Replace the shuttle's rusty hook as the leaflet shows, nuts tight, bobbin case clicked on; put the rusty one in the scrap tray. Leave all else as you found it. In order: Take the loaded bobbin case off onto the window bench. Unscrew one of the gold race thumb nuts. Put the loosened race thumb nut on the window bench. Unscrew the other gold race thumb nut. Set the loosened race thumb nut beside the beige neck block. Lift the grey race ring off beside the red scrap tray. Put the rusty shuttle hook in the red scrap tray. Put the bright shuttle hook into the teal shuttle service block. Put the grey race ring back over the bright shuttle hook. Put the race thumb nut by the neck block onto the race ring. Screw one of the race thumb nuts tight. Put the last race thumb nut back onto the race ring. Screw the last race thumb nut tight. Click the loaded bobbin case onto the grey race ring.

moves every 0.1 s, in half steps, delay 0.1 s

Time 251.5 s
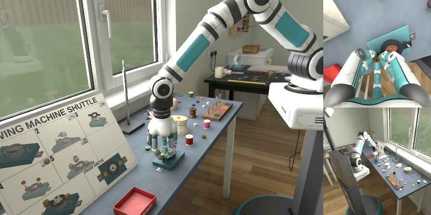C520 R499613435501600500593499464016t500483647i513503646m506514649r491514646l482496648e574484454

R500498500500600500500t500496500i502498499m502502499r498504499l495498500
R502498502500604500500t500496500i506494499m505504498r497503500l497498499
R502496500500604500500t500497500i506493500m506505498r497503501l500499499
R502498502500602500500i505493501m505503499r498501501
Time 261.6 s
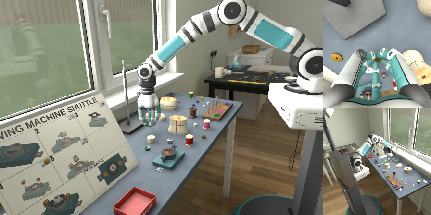C520 R483613501500600500592500461013t500487646i513494646m509514647r489508646l489495645e566493485

R502536500
R502524500
R502514500
R502506502
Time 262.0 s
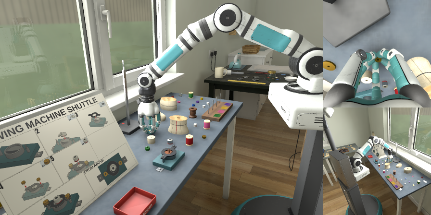C520 R483622501501600500592499461013t500487646i513494646m509514647r489508646l489495645e563499486

R502504502t501505497i490506493m495488493r505491494
Rt501506497i488506493m495487493r506490494l508504496
Rt501507496i487506492m495486493r506489493l509505495
Rt501507496
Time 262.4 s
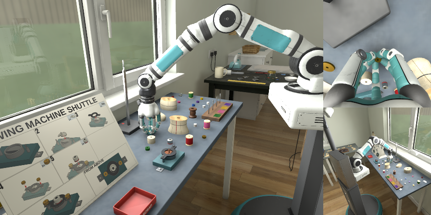C520 R483623502501600500592499461013t500487646i512493646m509513647r488507646l488495646e563499486

Rt501506497i490506494m496488494r505491494l508504495
Rt500502499i496503498m498495498r502496498l503502498
Rt500499500i501500500m500501500r500501500l499500500
hold
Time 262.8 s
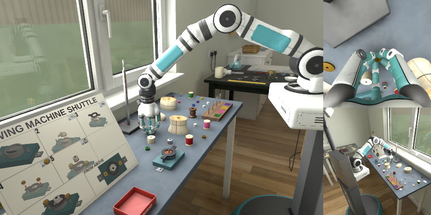C520 R483623502501600500592499461014t500486646i513493646m509514647r488508646l488494646e563499486

R502504500t500499500m501501500r499501500l499500500
Ri501500500r499501500l499500500
Rt500498500i502500500m502502500r498502500l498500500
Rt500493500i507499500m505505500r496507500l494499500
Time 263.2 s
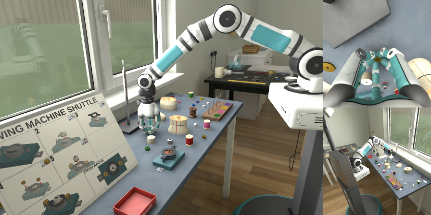C520 R482623502501600500592499461016t500485646i514492646m509515646r488509646l487494646e563499486

R504502500t500487500i512498500m508509500r495513500l490498500
R504498500t500482500i517497500m511512500r493517500l486497500
R504492500t500480500i520496500m512515500r492519500l483496501
R502480502t500480499m510513500r494513500l486496501
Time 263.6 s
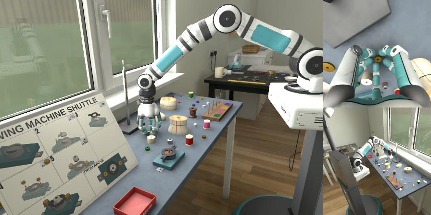C520 R483623501501600500592499461036t500475646i524491646m515521646r484519646l479492646e563499486

R502464502t500489501i510497501m506508501r495508501l489496501
R502448502i507497501m504506501r496506501l490497500
R504436498t500496501i508497501m504506501r495506501l490497500
R505434492500500506500r495506500l492498500
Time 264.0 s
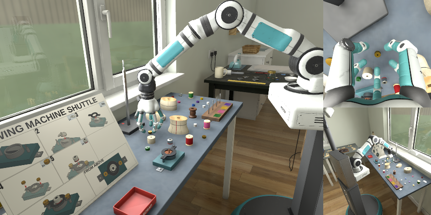C520 R483616501500600500592500461068t500457646i539487646m525534646r477532646l464488647e565495486

R511440481501502512500t500497500i504499500m502503500r497504500l495498500
R518452465502502522500
R523464452502502530500
R526472444503504536500
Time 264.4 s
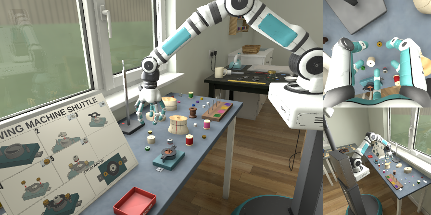C520 R484604497491600501591509460078t500453646i545485647m528538647r473538646l456486647e573483482

R528476440501504536500
R531480432498504530500
R533486425496504522500
R534492417493504513500
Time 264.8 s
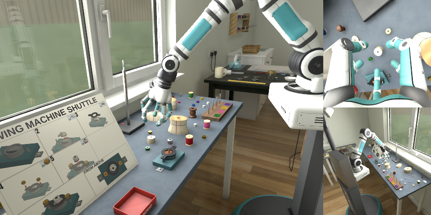C520 R489598483466594502585532457078t500453646i545485647m528538647r473538646l456485647e586470476

R534498411492504503500
R532504414493504490500
R530510422495504480500
R525516432496504470500
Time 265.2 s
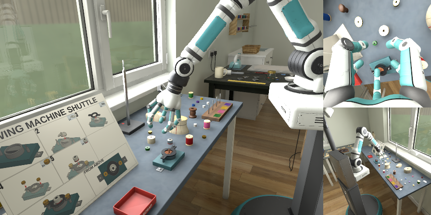C520 R496598464463593499582532453078t500453646i545485647m528538647r473538646l456485647e591467469

R522520438499504464500
R520520442501504464500
R518516449500502466500
R513512463500502474500
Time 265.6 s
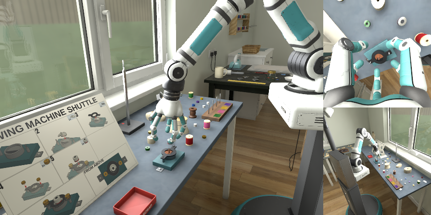C520 R502603449487599500586511450078t500453646i545485647m528538647r473538646l456485647e585471462

R508508477501502484500
R505502492
R504498500
hold
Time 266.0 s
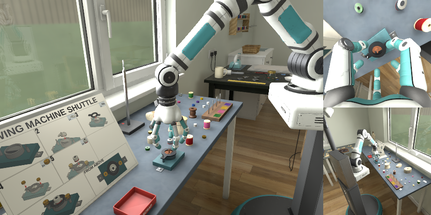C520 R504605443501600501586500449078t500453646i545485647m528538647r473538646l456485647e580476459

hold
R502500502
R502508502
R500518502
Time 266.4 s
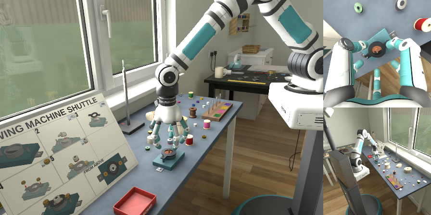C520 R504605444500600500586500449078t500453646i545485647m528538647r473538646l456485647e580476459

R500528502
R500532502
R500528502
R500520502
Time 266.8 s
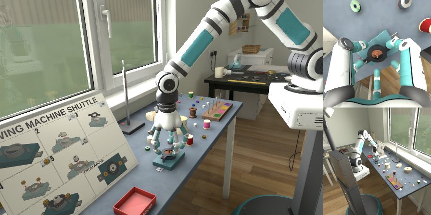C520 R504612444500600500586500449078t500453646i545485647m528538647r473538646l456485647e577480458

R502512502
R502506502
hold
hold
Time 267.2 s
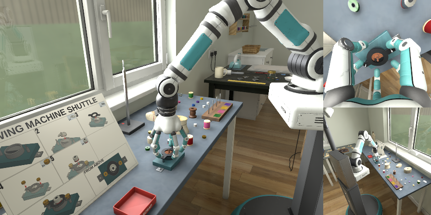C520 R504614444500600500586500449078t500453646i545485647m528538647r473538646l456485647e575481458

hold
Rt500503500i497501500m498497500r502497500l503501500
Rt500505500i495501500m497496500r503496500l505502500
Rm497496500
Rt500505500i495502500m497496500r503496500l505502500
Rt500505500i496502500m497496500r503496500l505502500
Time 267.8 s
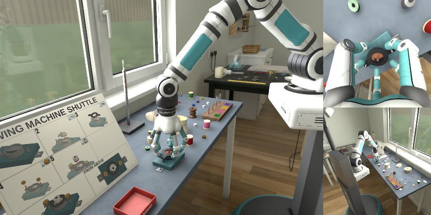C520 R504614444500600500586500449069t500458646i541486647m525535647r475534646l460487647e576481458

Ri496502500m497496500r503496500
Rt500505500i495502500m497496500r503496500l505502500
Rt500504500i495501500m497496500r503496500l505502500
Rt500504500i495501500m497496500r503496500l505502500
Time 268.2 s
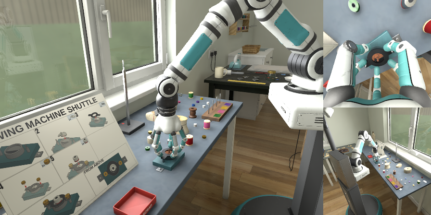C520 R504614444500600500586500449058t500464646i536488647m522530647r478530646l465488647e576481458

Rt500504500i495502500m499500500r499500500l505502500
Rt500504500i495502500r499501500l505502500
Rt500504500i495502500m500500499l505502500
Rt500504501i500501500l501501500
Rt500501500i497501499m498497499r502498499l503501499
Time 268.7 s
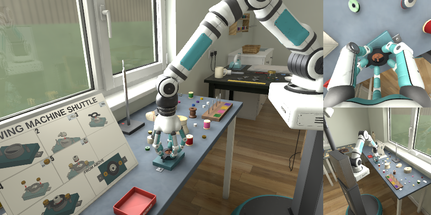C520 R504614444500600500586500449054t500470647i531490647m522530647r478530647l469490647e576481458

Rt500503498i492503497m495493498r505494498l508503497
Rt500504497i490503496m494492497r506493497l510503496
Rt500505498r504494498
Rm495494498r504495498l507503497
Rt500503499i492503497m495493497r504494498l508503497
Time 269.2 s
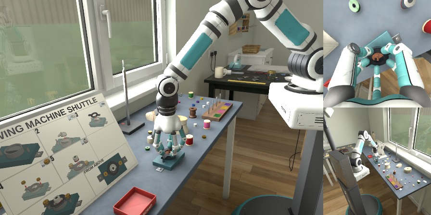C520 R504614444500600500586500449046t500473645i528490646m520527646r481526645l473490646e576480458

Rt500503499i491504496m494492497r505493497l509504496
Rt500503499i490504496m493491497r506492497l510504496
R502500502i489504496m493491496l511505496
R502498502
R502492502
R502482502r506492496
R500472498500504500500
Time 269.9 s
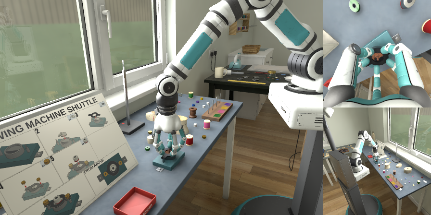C520 R504612444500600500586500449044t500475645i528490646m520526646r481526646l473490646e577479459

R497464492498510500500l511505495
R488464479498528500500
R475470462500552500500
R466484444500572500500
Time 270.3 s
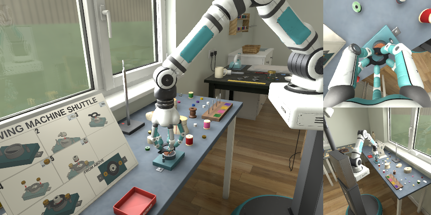C520 R501605439500600500572500431044t500475645i528490646m520526646r481526646l473490646e578479457

R459492435500586500500
R457496431500592500500
R455498431500592500500
R459504435498586500500
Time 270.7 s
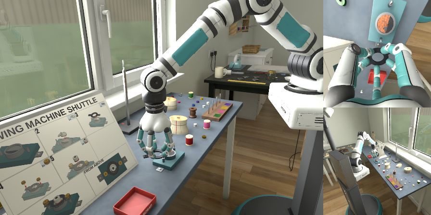C520 R492605425500600500522500402044t500475645i528490646m520526646r481526646l473490646e574484452

R466512444498574500500
R475526460500556500500
R486542479500532500500
R495552492498512502500
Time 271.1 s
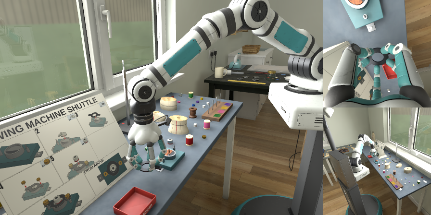C520 R485610414501600500473501404044t500475645i528490646m520526646r481526646l473490646e568495445

R500550500
R504542502
R502528502500500500500
R502516502
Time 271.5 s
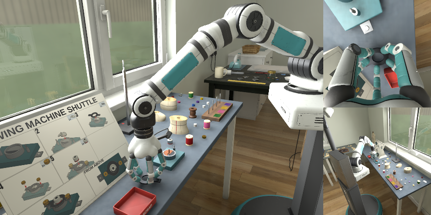C520 R485620414500600500470500405044t500475645i528490646m520526646r481526646l473490646e565501444

R502508502
R502504502
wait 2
Ri490504495m493492496l510504495
Rt500498500i496502498m496496498r503497498l503502497
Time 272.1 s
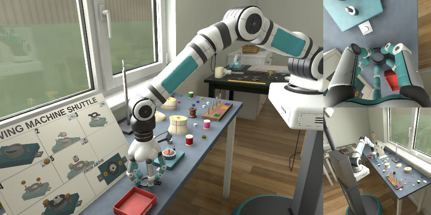C520 R484622414500600500470500405044t500475645i528490646m520526646r481526646l473490646e564503443

Rt500491501i504500500m500502500r499502500l495500500
Rt500488502i508498501m502505501r497505501l491498501
Ri510498501m503505501r497506501l490498501
Rt500495501m503505501r497505501
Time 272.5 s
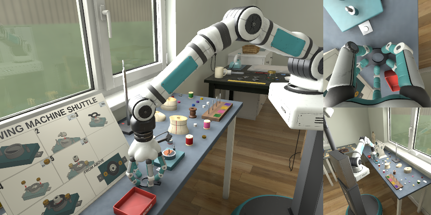C520 R484623414500600500470500405054t500465646i532489646m520528646r479528646l468489646e564503443

Rt500498500i503500500m502502500l497499500
R502494502r499500500l499500500
R502490502
R502482502
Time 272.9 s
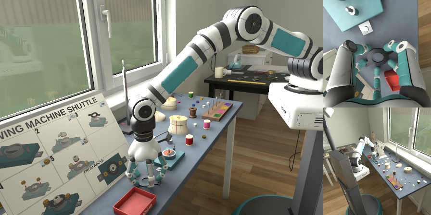C520 R484622414500600500470500405061t500462647i537488647m523531647r477531646l464488646e564503443

R502472502
R502458502r501500500
R504446502
R509442509
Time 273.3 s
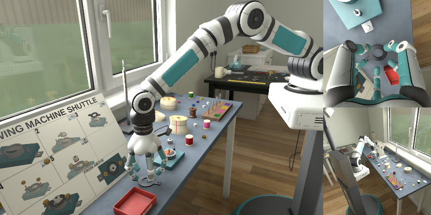C520 R484615414500600500470500405061t500462646i537488647m523531647r477531646l464488646e566500444

R513444519
R527460540m500499500
R540476561
R551488575
